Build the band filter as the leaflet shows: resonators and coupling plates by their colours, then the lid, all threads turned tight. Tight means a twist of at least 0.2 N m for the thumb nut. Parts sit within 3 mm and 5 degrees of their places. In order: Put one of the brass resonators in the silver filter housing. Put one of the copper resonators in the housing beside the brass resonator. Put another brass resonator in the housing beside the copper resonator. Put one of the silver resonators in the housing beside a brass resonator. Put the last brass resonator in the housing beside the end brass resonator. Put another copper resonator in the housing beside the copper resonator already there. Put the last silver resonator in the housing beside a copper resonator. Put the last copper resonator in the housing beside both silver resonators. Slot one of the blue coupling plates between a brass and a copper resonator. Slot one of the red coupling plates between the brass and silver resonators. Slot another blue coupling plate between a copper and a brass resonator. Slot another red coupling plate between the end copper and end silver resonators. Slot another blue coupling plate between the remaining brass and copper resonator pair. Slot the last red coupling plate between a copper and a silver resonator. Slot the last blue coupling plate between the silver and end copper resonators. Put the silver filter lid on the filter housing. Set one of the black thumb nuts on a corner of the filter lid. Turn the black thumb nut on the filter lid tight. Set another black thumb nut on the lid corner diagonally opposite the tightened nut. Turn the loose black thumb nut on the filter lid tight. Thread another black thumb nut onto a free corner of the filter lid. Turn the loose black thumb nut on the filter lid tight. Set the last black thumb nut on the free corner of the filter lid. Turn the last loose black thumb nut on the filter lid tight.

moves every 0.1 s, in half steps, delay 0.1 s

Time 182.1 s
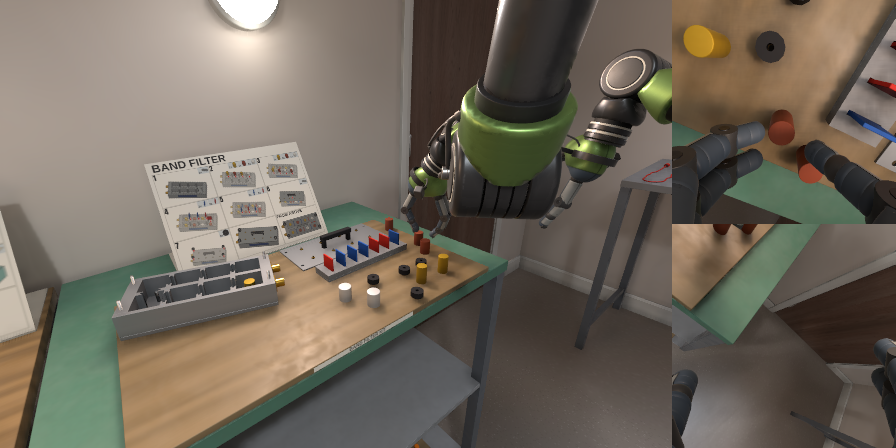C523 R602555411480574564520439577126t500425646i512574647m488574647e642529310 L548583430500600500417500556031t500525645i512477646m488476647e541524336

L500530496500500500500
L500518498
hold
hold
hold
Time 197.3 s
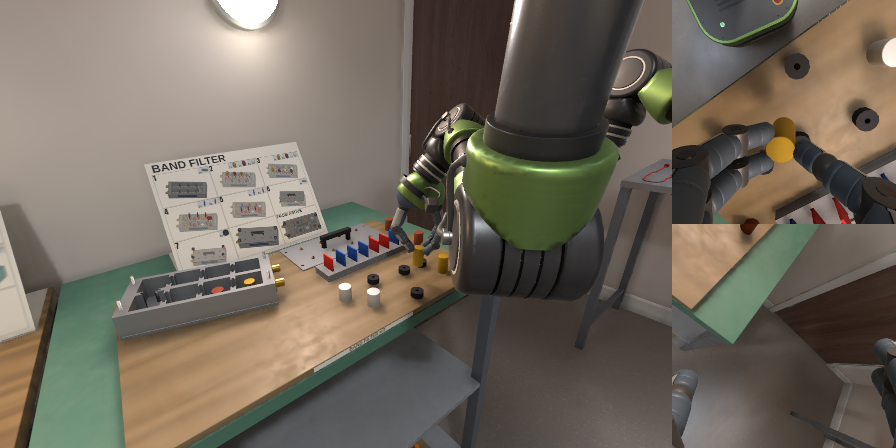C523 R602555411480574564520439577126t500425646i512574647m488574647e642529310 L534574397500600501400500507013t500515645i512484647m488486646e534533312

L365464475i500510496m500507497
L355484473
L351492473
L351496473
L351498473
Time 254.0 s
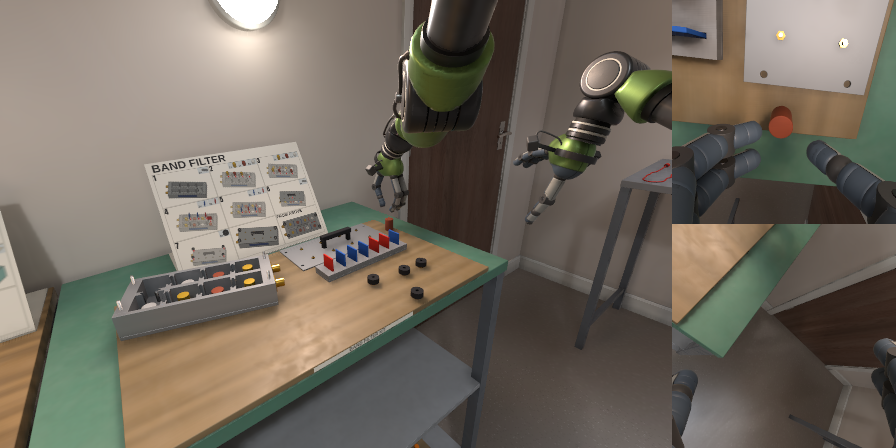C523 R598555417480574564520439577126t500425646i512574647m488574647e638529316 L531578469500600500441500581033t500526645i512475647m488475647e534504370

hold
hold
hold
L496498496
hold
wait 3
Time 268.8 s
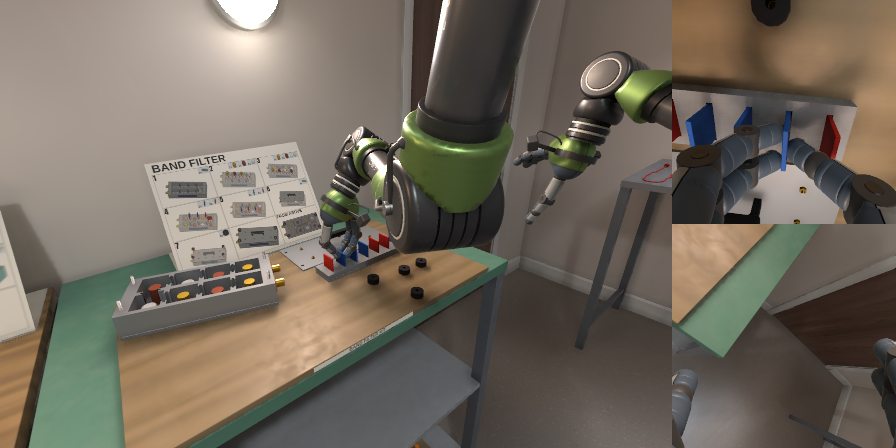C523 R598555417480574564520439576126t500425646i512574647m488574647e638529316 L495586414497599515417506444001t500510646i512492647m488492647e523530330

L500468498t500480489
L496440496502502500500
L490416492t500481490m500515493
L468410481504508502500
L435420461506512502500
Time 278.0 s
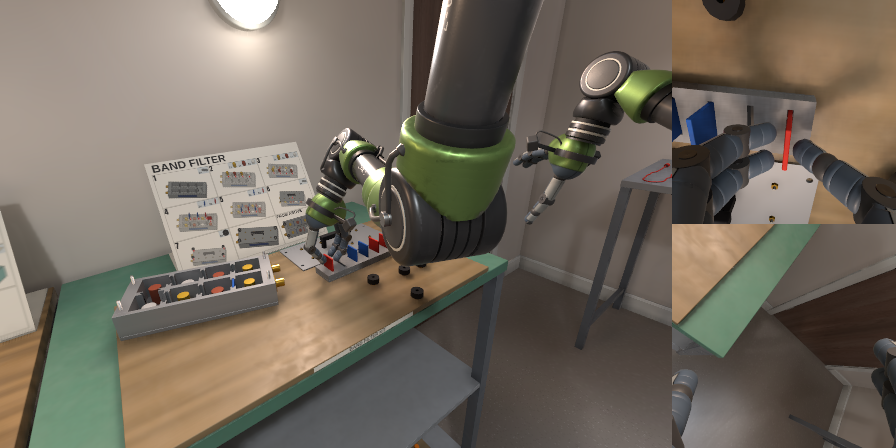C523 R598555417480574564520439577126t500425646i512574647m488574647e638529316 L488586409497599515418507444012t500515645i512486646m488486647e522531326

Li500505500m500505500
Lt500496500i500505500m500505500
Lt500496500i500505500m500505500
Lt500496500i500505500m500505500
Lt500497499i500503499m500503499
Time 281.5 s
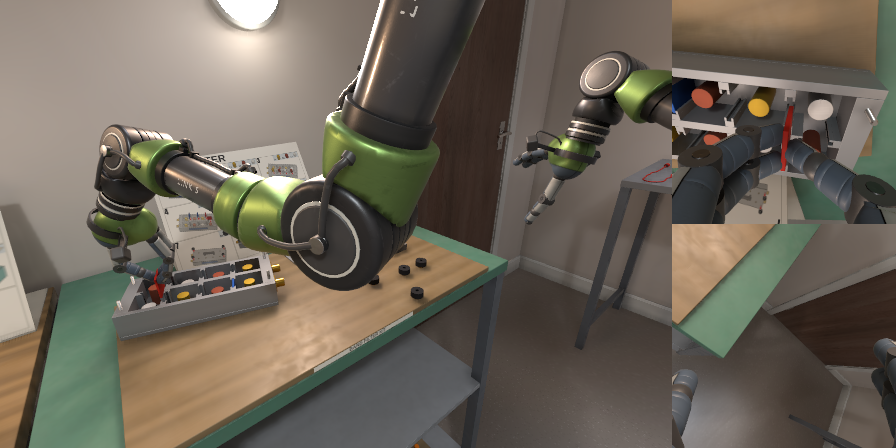C523 R598555417480574564519439576126t500425646i512574647m488574647e638529316 L411572374502595530404511473000t500508644i512493646m488493646e500529318

hold
hold
hold
L504498500
hold
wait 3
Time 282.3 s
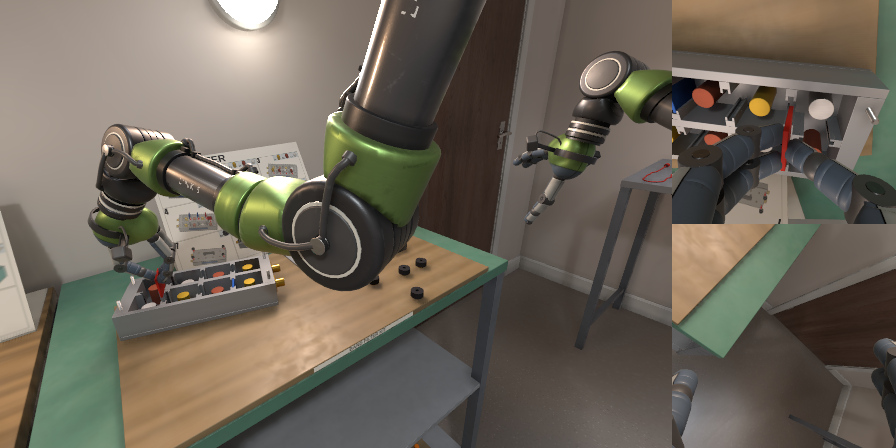C523 R598555417480574564519439576126t500425646i512574647m488574647e638529316 L412572375502596530404510473000t500508644i512493646m488493646e500529318

L504500498
L506502496502500500500
L506502494504500498500m500517491
L504502496
L504502496
L504504496500500500500
L504506496
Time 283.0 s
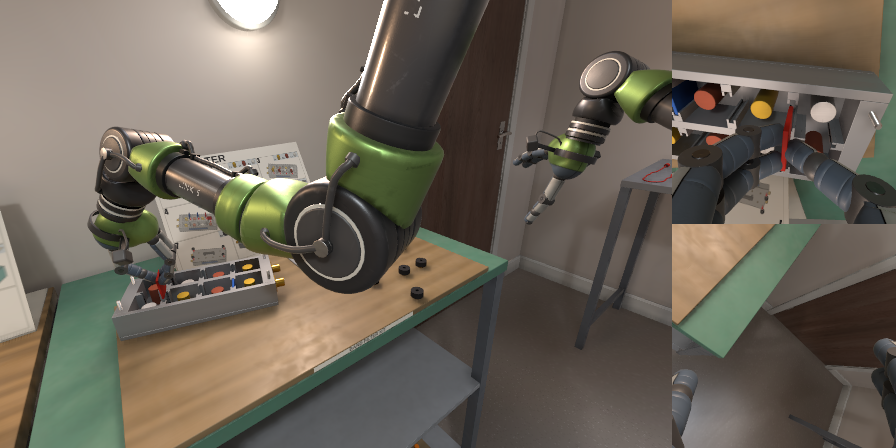C523 R598555417480574564519439576126t500425646i512574647m488574647e638529316 L412573374502595531404511473000t500509644i512493646m488494646e501529317

L504506494
L504506496
L504506494
L502508498498500500500
L500510502492500498500
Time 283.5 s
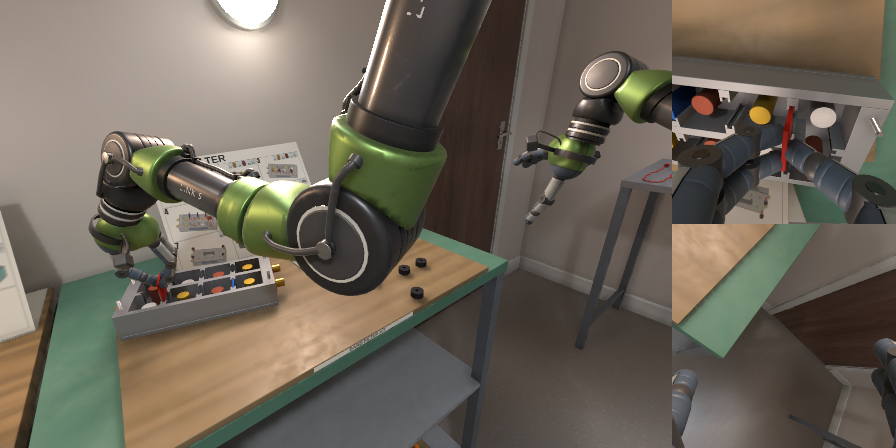C523 R598555417480574564519439576126t500425646i512574647m488574647e638529316 L412574373502595531404511473000t500509644i512493646m488494646e501529317

L500510506486500496500
L500512508482500494500
L498510508482500494500
L500510506484500494500
L500510504
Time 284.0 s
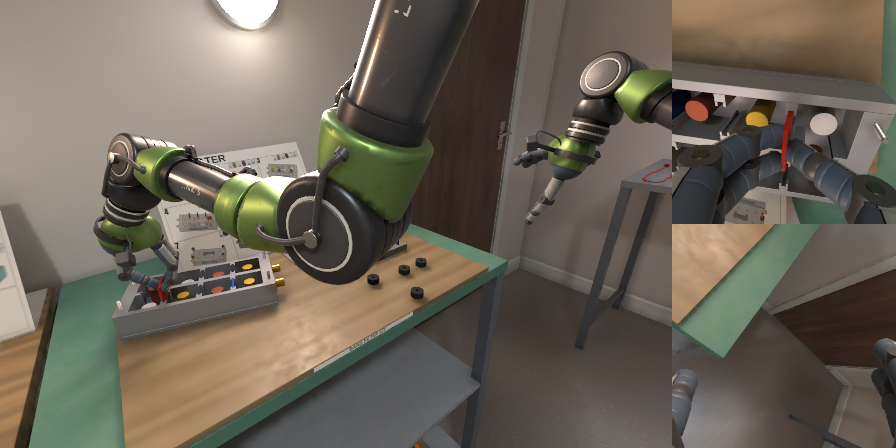C523 R598555417480574564519439576126t500425646i512574647m488574647e638529316 L412577374505597523405511472000t500509644i512493646m488494646e499528320

L502510500494500498500
L502512500
L502510500
L502510500
L502510500
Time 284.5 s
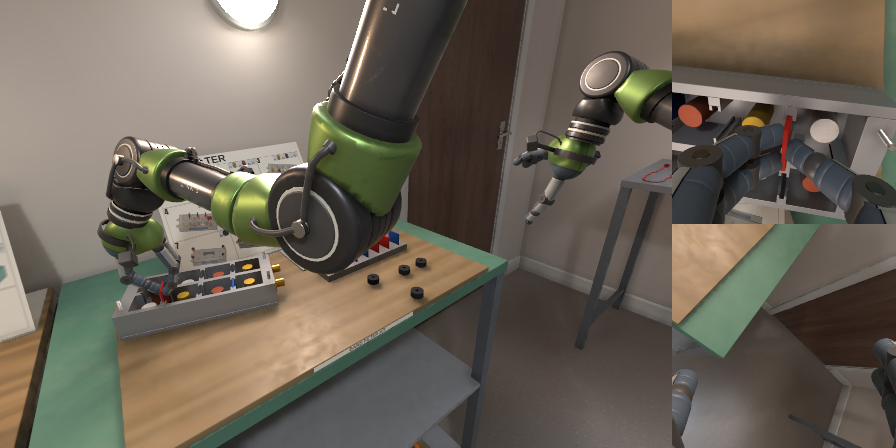C523 R598555417480574564519439576126t500425646i512574647m488574647e638529316 L412580375507598518405512471000t500509644i512493646m488494646e497527322

L502510498
hold
hold
hold
hold
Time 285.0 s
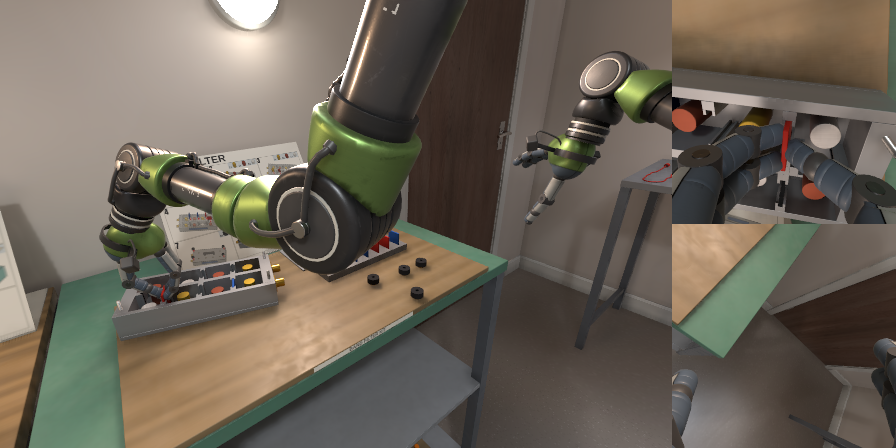C523 R598555417480574564519439576126t500425646i512574647m488574647e638529316 L412582375507598518405512471000t500509644i512493646m488494646e497527322

Lt500491496i500508496m500509496
Lt500500501i500501500m500501500
Lt500501500i500499500m500499500
Lt500502500i500497500m500497500
L502498500t500503499i500496499m500496499
Lt500504499i500496499
Li500496500m500496500
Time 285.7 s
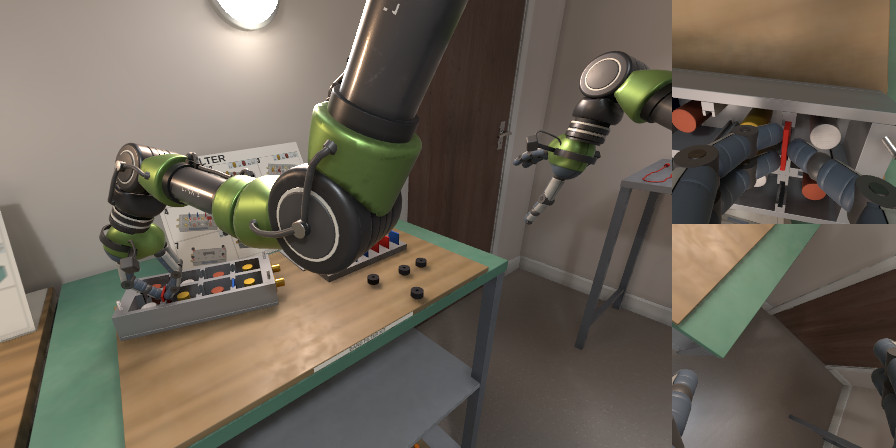C523 R598555417480574564519439576126t500425646i512574647m488574647e638529316 L412582375507598518405512471004t500512645i512490646m488491647e497527322

Lt500502500m500496500
L502488498t500501501i500498501
L504468498m500498500
L516452506500498502500
L540444517502496504500i500499500
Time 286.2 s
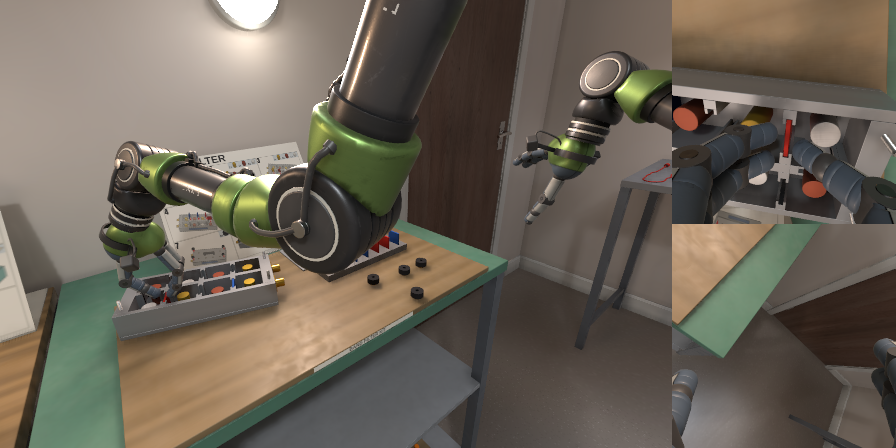C523 R598555417480574564519439576126t500425646i512574647m488574647e638529316 L412580375507598518405512471012t500515645i512486647m488486646e497527322

L573450532502494506500
L601464544504492506500
L619478554504490506500
L629490557504488506500
L633496559504486504500
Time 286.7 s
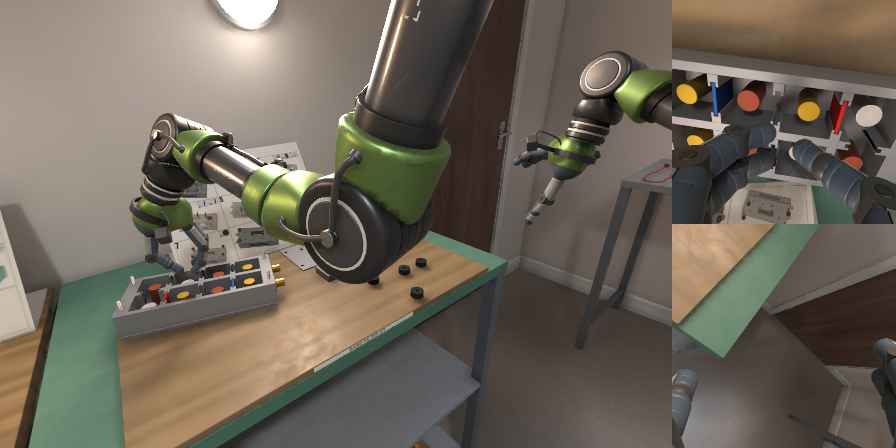C523 R598555417480574564519439576126t500425646i512574647m488574647e638529316 L425572381502598520406509467012t500515645i512486647m488486646e505530320

L633498559504486504500
L631498559504486502500
L631500561504488500500
L633500561502488500500
L633500561500488498500
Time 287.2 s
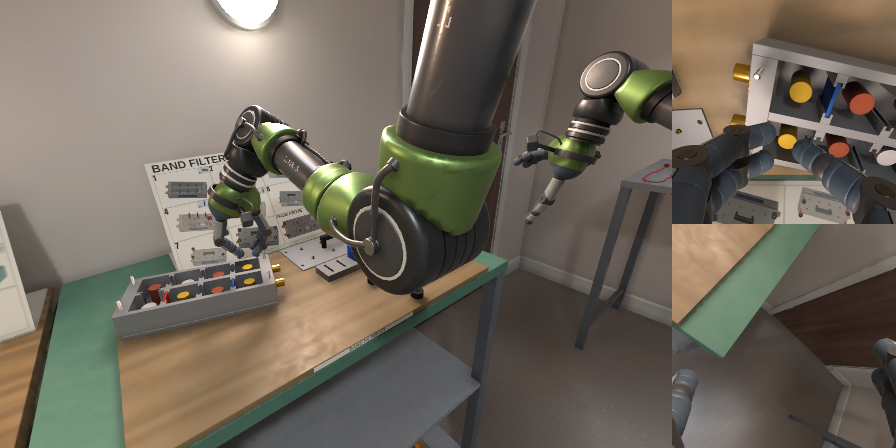C523 R598555417480574564520439576126t500425646i512574647m488574647e638529316 L448571393497598522409507460012t500515645i512485647m488486646e516532318

L633498561498486498500
L631498561498486496500
L631498561496486496500
L631500559496488496500
L625502557494490496500
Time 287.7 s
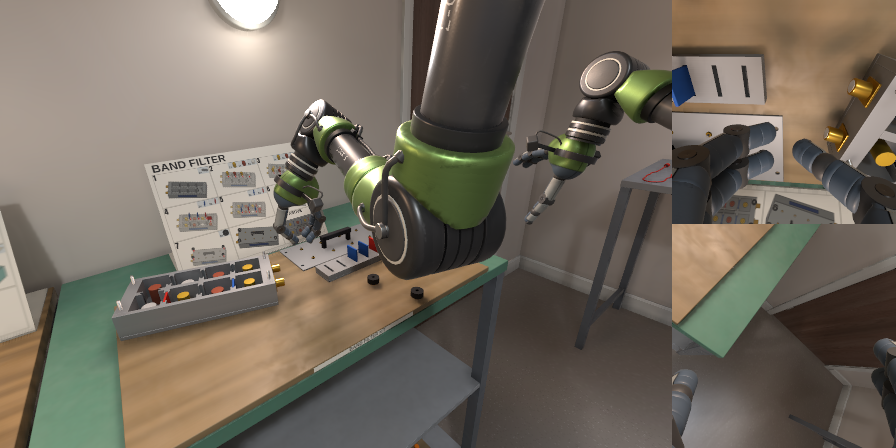C523 R598555417480574564520439576126t500425646i512574647m488574647e638529316 L477572407496598521413507450012t500515645i512485647m488486646e520531323

L615506554494490496500
L597512546494492496500
L577522534494494498500
L552522521496496498500
L528516509
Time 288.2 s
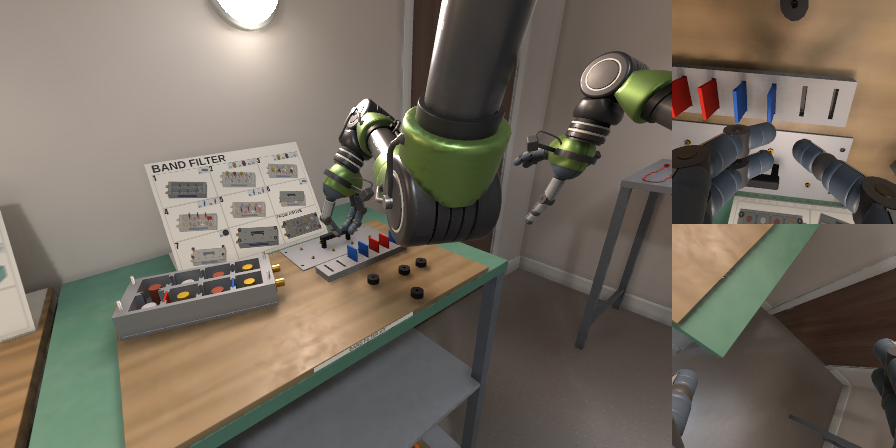C523 R598555417480574564520439576126t500425646i512574647m488574647e638529316 L497573417496598517417506445012t500515645i512485647m488486646e524529333

hold
hold
hold
hold
hold
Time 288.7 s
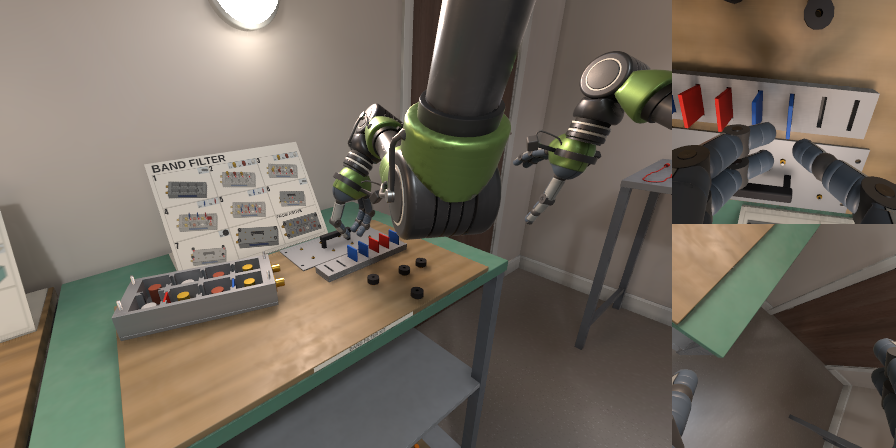C523 R598555417480574564520439577126t500425646i512574647m488574647e638529316 L502576419497599515418506444012t500515645i512485647m488486646e525528334

hold
L498500498
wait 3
L500518498498500500500
L500534496
L502544496
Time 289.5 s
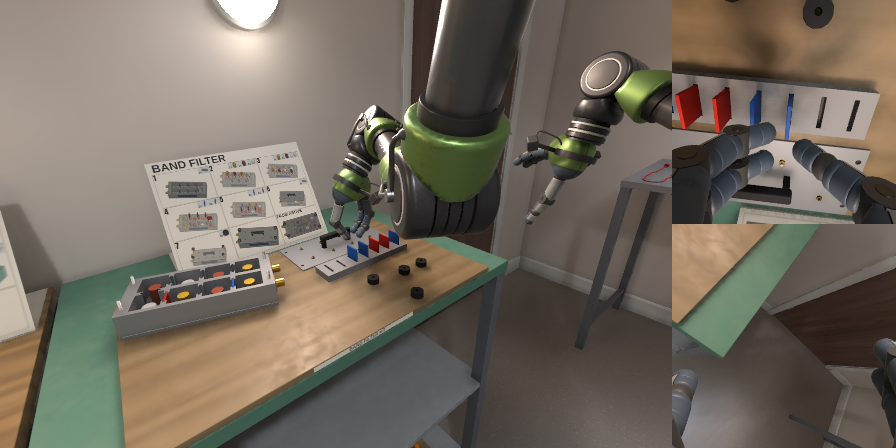C523 R598555417480574564520439576126t500425646i512574647m488574647e638529316 L502577419497599515418506444012t500515645i512485647m488486646e525528334

L502542496
L502536498
L500530498
hold
L500510498
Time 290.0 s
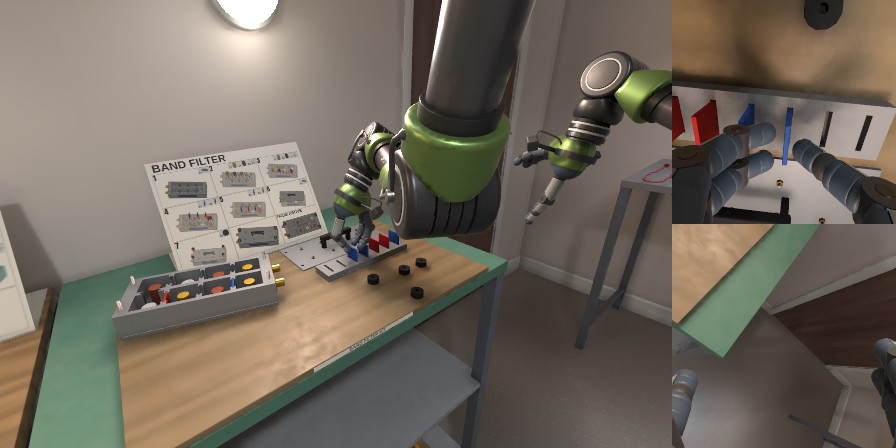C523 R598555417480574564520439577126t500425646i512574647m488574647e638529316 L502584419497599514418505444012t500515645i512485647m488486646e525528334

L500502498
hold
hold
Lt500499500i500502500m500501500
Lt500495500i500505500m500504500
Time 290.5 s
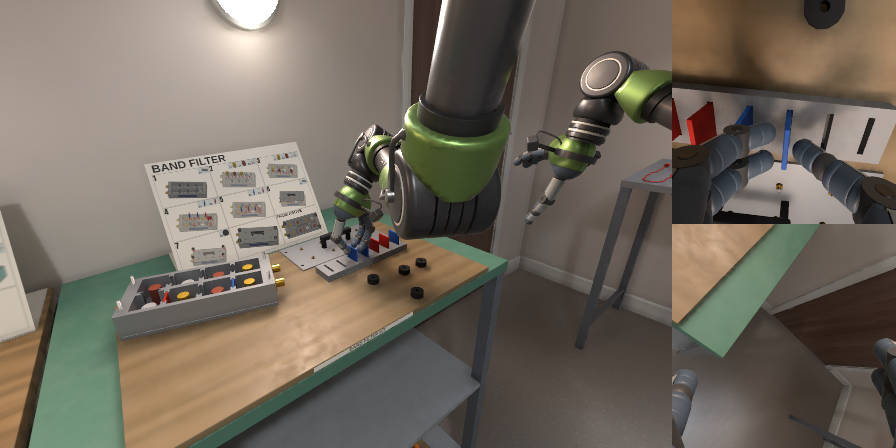C523 R598555417480574564520439577126t500425646i512574647m488574647e638529316 L502586419497599514418506444012t500515645i512485647m488486646e525528334

hold
Lt500495500i500505500m500504500
Lt500495500i500505500m500504500
Lt500495500i500505500m500504500
Lt500501500i500501500m500504500
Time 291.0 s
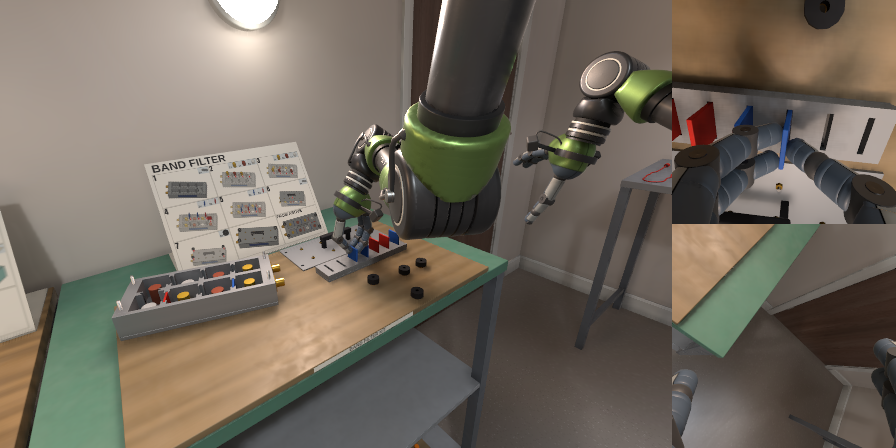C523 R598555417480574564520439577126t500425646i512574647m488574647e638529316 L502586419497599514418505444002t500510646i512491647m488490646e525528334

Lt500494497i500505497m500504498
Lt500486492i500511494m500509495
Lt500479488i500516492m500514493
Lt500480489m500514493
L500484498
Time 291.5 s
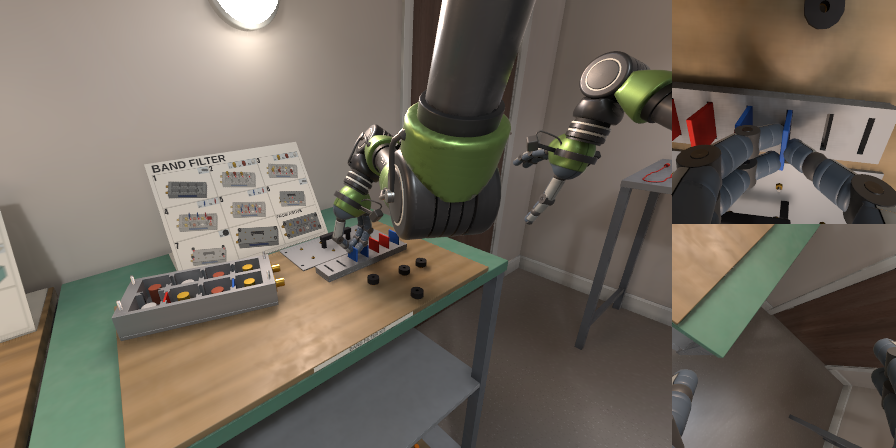C523 R598555417480574564520439577126t500425646i512574647m488574647e638529316 L502586419497599514418505444000t500508644i512493646m488492646e525528334

L500464498
L492442494502500500500
L482424488504502500500
L453428473508504502500
L423444456512508504500
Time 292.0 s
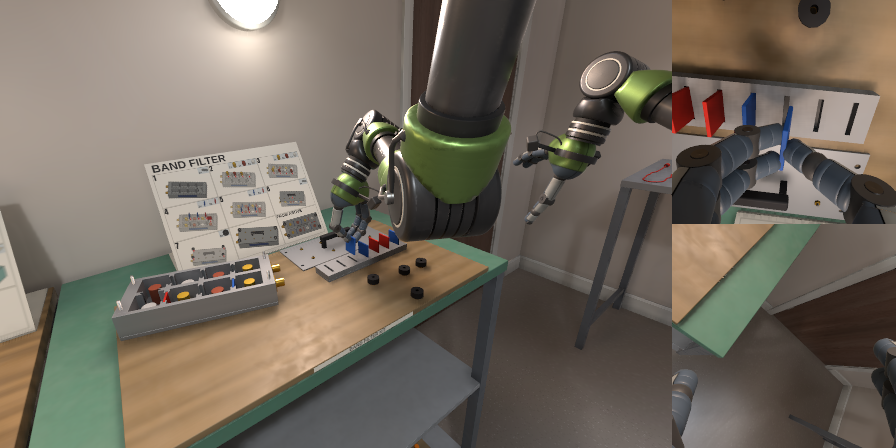C523 R598555417480574564520439577126t500425646i512574647m488574647e638529316 L500577418497599516417506444000t500507644i512493646m488492646e524528334

L395466440512512506500
L381482430512514506500
L374492429512514506500
L372496429510516506500
L372498429510516508500
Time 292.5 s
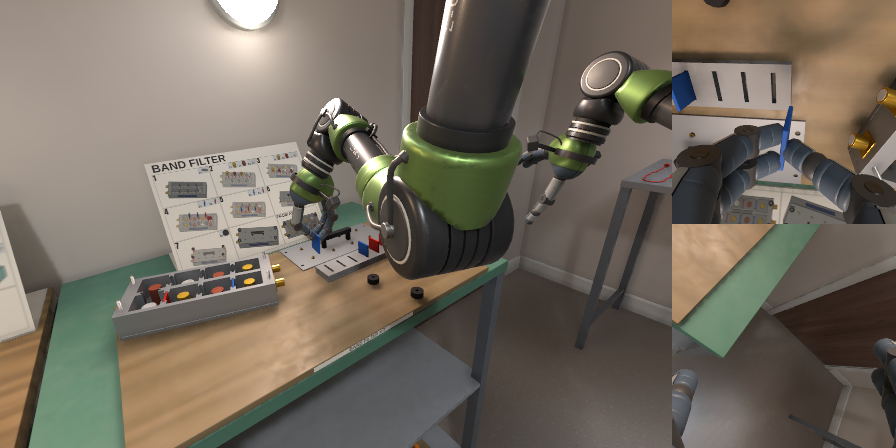C523 R598555417480574564520439576126t500425646i512574647m488574647e638529316 L479571407496597524413508452000t500507644i512493646m488492646e522532322

L373498431508516508500
L372498429506516506500
L372500429504516504500
L372498429502516502500
L373498431502514500500
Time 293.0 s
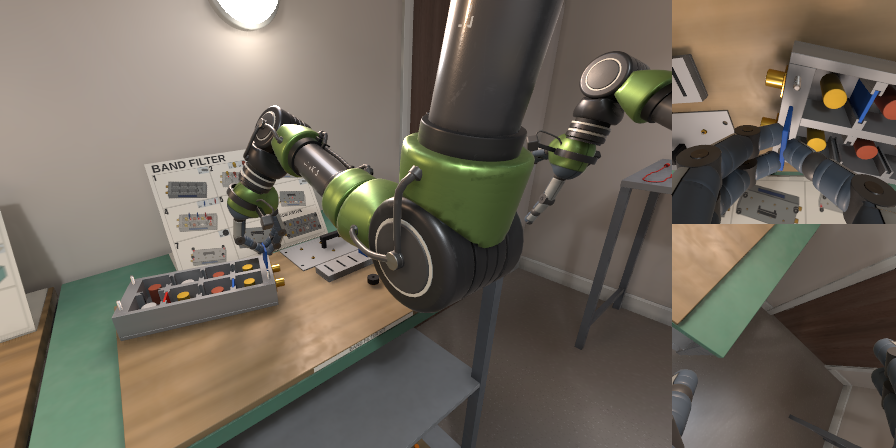C523 R598555417480574564520439577126t500425646i512574647m488574647e638529316 L454571393496596529408508463000t500507644i512493646m488492646e520533313

L379498435500512500500
L389500440500512498500
L407504448500510498500
L425504458500508498500
L449506469500504498500
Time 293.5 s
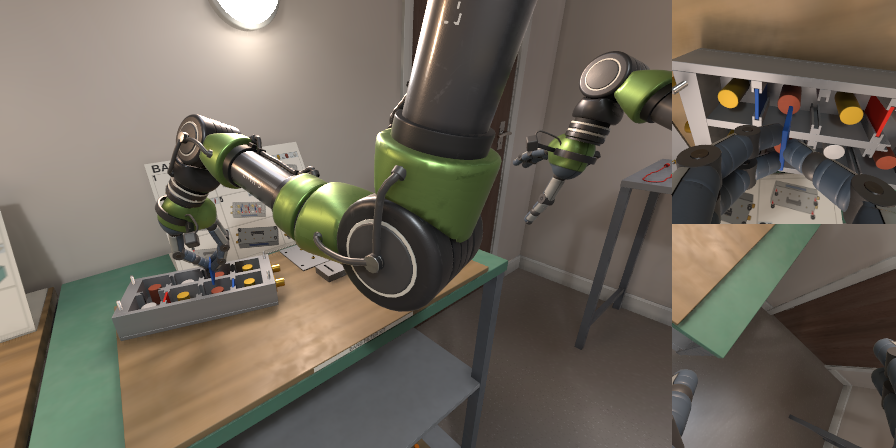C523 R598555417480574564519439577126t500425646i512574647m488574647e638529316 L432572381501596530405510471000t500507644i512493646m488492646e513532314

hold
hold
hold
hold
Lt500482491m500515493
hold
